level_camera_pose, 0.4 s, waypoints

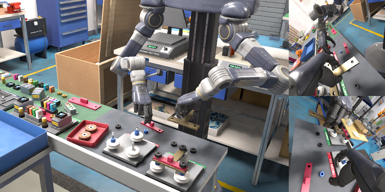R 21 650 1162, 0 100 -1, 26 -1 -97, 60, tips 15 9 125, 24 84 126, 6 84 125, -10 40 66, -21 39 59. L 189 595 1062, 0 100 0, 84 0 -54, 22, tips 15 -28 124, 24 -65 125, 6 -65 125, -10 -43 56, -22 -42 51. Base. Camera 746, 1 43 90, 100 -3 0
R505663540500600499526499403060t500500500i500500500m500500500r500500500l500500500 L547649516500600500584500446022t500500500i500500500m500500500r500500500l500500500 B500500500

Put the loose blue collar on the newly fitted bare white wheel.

R507675545499600500527500404060t500499500i500501500m500501500 L547649516500600500584500446007t502477492i499511497m499511496r500501500
